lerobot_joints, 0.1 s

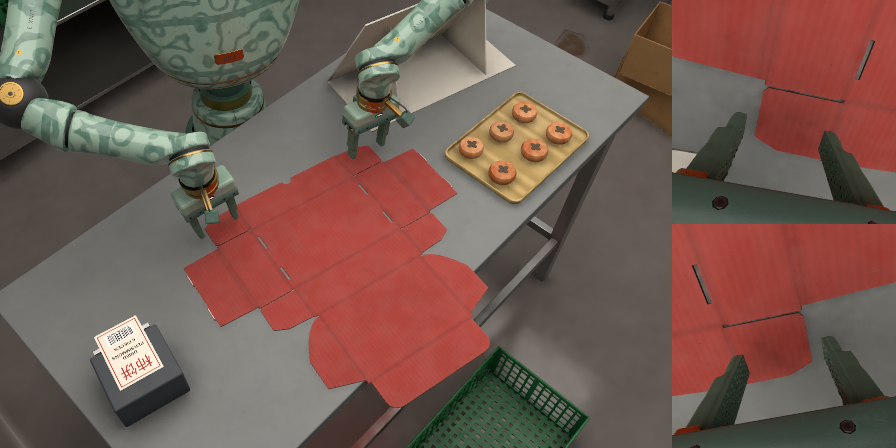R joints 62 31 -89 94 88 -86 76, 417 -115 36, -2 8 -100, 25 -97 -9, 65. L joints 80 53 -123 118 74 -62 109, 327 235 36, 2 -8 -100, 25 -96 8, 65. Torso joints 399. Base. Camera 1237 -153 1113, -55 19 -81, 33 94 0
{"right_j1.pos": 61.6, "right_j2.pos": 30.7, "right_j3.pos": -89.4, "right_j4.pos": 93.5, "right_j5.pos": 88.2, "right_j6.pos": -85.7, "right_j7.pos": 76.2, "right_grip.pos": 59, "left_j1.pos": 80.1, "left_j2.pos": 52.6, "left_j3.pos": -122.5, "left_j4.pos": 117.7, "left_j5.pos": 73.7, "left_j6.pos": -61.8, "left_j7.pos": 109.1, "left_grip.pos": 59, "t1.pos": 399.0, "forward.pos": 0.0, "left.pos": 0.0, "turn_left.pos": 0.0}

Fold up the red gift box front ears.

{"right_j1.pos": 60.0, "right_j2.pos": 29.9, "right_j3.pos": -89.5, "right_j4.pos": 91.5, "right_j5.pos": 86.1, "right_j6.pos": -83.8, "right_j7.pos": 74.8, "right_grip.pos": 59, "left_j1.pos": 78.0, "left_j2.pos": 51.7, "left_j3.pos": -122.4, "left_j4.pos": 115.5, "left_j5.pos": 71.8, "left_j6.pos": -60.1, "left_j7.pos": 108.7, "left_grip.pos": 59, "t1.pos": 399.1, "forward.pos": 0.0, "left.pos": 0.0, "turn_left.pos": 0.0}
